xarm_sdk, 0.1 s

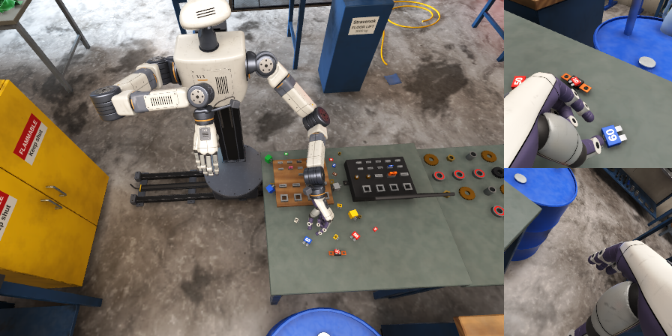R 521 19 1220, 0 0 -100, 100 0 0, 96, tips 15 -12 123, 21 106 124, 4 106 125, -13 107 122, -28 104 102. L 705 377 930, 50 -41 -77, -64 -77 0, 10, tips 15 -29 124, 15 -64 126, 7 -44 74, -10 -40 66, -21 -39 59. Base. Camera 1036 154 2019, -50 -1 -86, 5 100 -4
right.set_servo_cartesian([520.6, 19.0, 1219.8, -180.0, 0.0, 89.9])
right.set_gripper_position(850)
right.move_thumb(15.0, -12.0, 123.1)
right.move_index(21.1, 105.6, 124.2)
right.move_middle(3.9, 106.3, 125.3)
right.move_ring(-12.5, 106.7, 121.6)
right.move_little(-28.1, 104.4, 102.2)
left.set_servo_cartesian([705.2, 377.1, 929.9, -179.7, -40.1, -39.6])
left.set_gripper_position(85)
left.move_thumb(14.9, -29.3, 124.3)
left.move_index(15.3, -64.3, 125.6)
left.move_middle(6.5, -43.6, 74.3)
left.move_ring(-9.7, -39.9, 65.9)
left.move_little(-21.5, -39.0, 59.5)
base.move(0.0, 0.0, 0.0)

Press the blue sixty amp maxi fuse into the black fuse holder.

right.set_servo_cartesian([520.5, 19.0, 1219.8, -180.0, 0.0, 89.9])
left.set_servo_cartesian([714.9, 368.2, 921.9, -179.7, -40.1, -39.1])
left.set_gripper_position(88)
left.move_thumb(15.0, -29.7, 124.3)
left.move_index(15.1, -64.6, 125.6)
left.move_middle(6.5, -42.8, 73.6)
left.move_ring(-9.7, -39.9, 66.0)
left.move_little(-21.3, -39.0, 59.5)
base.move(0.0, -0.2, 0.0)
